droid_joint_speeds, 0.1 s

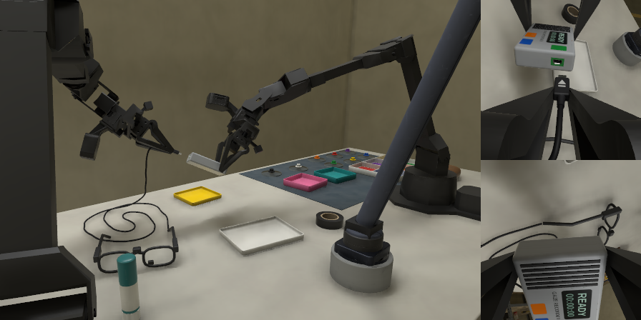R joints 55 22 87 36 37 -25, 330 39 135, 5 69 -73, -85 41 33, 55. L joints 26 24 79 49 93 98, 376 142 183, -50 -59 -64, -86 36 35, 10. Camera -250 510 340, 71 -66 -24, -68 -73 0

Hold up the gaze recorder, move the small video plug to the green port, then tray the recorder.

[0.00, 0.00, 0.00, 0.00, 0.00, 0.00, 0.32, 0.03, 0.02, 0.00, 0.01, -0.05, -0.02, 1.00]
